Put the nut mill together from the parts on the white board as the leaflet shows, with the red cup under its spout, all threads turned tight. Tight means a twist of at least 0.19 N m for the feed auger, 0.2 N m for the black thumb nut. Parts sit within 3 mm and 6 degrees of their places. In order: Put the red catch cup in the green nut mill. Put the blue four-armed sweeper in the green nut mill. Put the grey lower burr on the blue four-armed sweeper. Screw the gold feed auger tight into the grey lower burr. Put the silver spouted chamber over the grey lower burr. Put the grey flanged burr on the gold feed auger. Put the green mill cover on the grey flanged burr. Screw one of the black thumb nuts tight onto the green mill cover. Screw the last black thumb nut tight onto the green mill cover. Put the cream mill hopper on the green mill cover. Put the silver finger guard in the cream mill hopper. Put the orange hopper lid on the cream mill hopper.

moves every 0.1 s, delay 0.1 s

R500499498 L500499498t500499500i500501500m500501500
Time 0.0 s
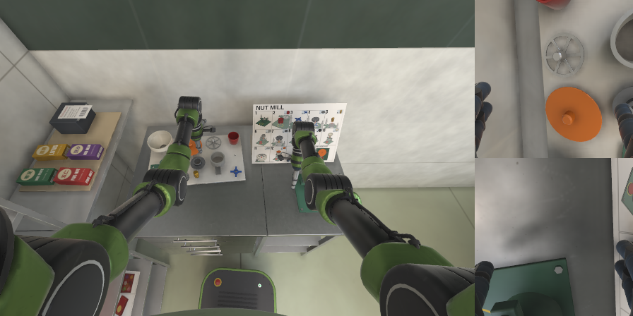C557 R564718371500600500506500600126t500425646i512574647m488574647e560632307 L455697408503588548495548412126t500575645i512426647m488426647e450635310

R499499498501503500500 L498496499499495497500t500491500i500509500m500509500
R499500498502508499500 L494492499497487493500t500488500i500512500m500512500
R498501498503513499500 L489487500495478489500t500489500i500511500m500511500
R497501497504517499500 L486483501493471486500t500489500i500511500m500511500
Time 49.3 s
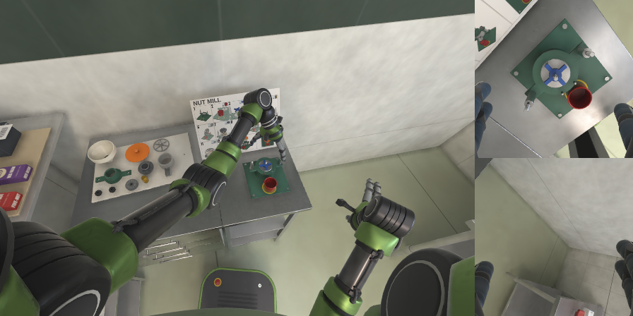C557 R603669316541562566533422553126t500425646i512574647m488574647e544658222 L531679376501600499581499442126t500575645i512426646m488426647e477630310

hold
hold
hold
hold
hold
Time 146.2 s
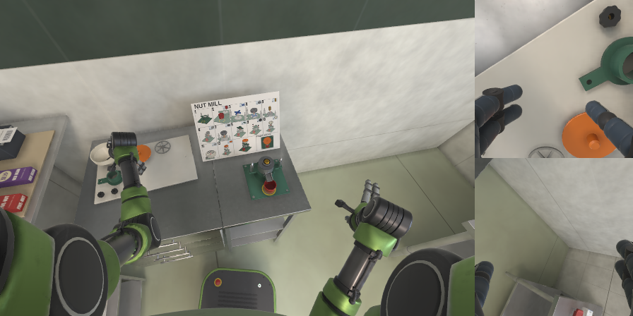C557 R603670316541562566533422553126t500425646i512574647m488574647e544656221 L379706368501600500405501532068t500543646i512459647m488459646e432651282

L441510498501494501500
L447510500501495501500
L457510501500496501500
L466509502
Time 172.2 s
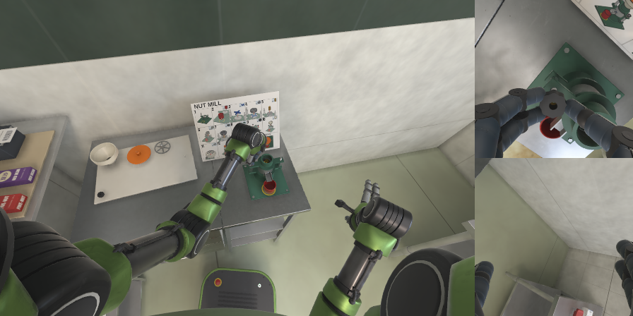C557 R603670316541562566533422553126t500425646i512574647m488574647e543656221 L516692373496600501568502573018t500519645i512483646m488485646e466650284

L500511499
L499510499
L499509498t500492498i500509497m500504499
L499509498i500509497
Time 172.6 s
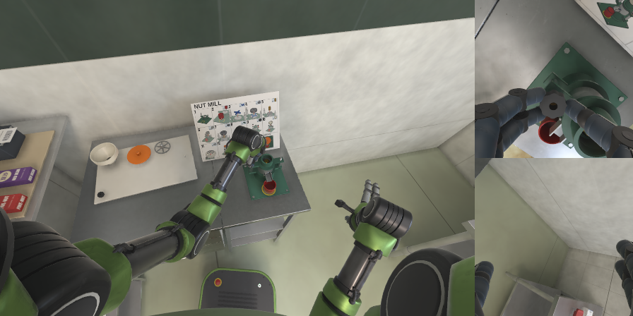C557 R603670316541562566533422553126t500425646i512574647m488574647e543656221 L516696373496600501568502573018t500519645i512483646m488485646e465650284

L499509498500510500500t500490497i500510497m500505499
L500504499500529500500t500491497i500509497m500504499
L499501499500546500500m500505498
L499500499500555500500t500491497i500511496m500506498
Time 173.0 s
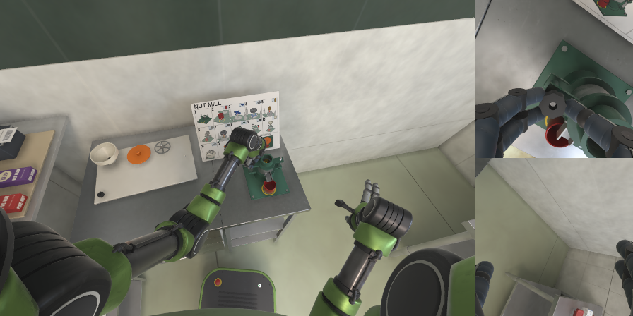C557 R603670316541562566533422553126t500425646i512574647m488574647e543656222 L516698372496600501581503558018t500519645i512483646m488485647e465650284

L499500499500558500500t500490496i500512495m500507497
L499500499499559499500t500489496i500513495
L499500499499559499500
L500500499499558500500
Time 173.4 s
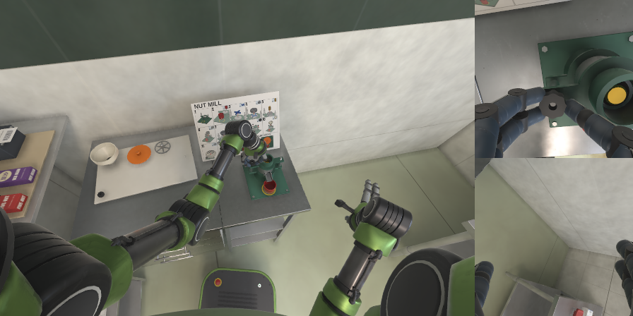C557 R603670316542562566533422553126t500425646i512574647m488574647e544656222 L516698372497600504600503491018t500518645i512483646m488485646e465647291

L500500499499558500500
L500499499499558500500
L500499499499548499500
L501499499499529500500
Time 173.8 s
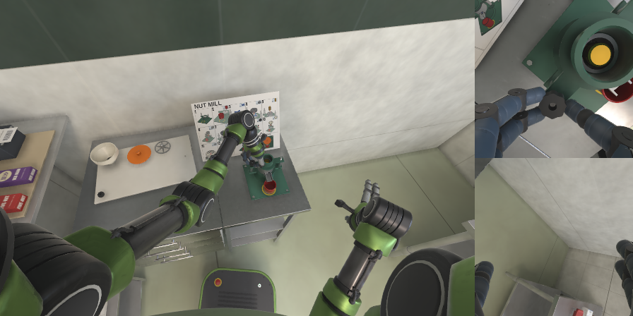C557 R603670316542562566533422553126t500425646i512574647m488574647e544656222 L516698372500600505570503429018t500518645i512483646m488485646e469639301

hold
hold
L501499499500501500500
hold
